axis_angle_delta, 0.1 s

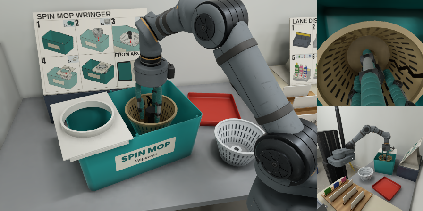R 488 370 148, 0 0 -100, -87 50 0, 47. Camera -190 466 691, 79 -14 -59, -16 -99 2

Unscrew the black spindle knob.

position: 0.0 0.0 0.0; rotation: 0.00 0.00 -1.00 16.5; gripper: 3.8
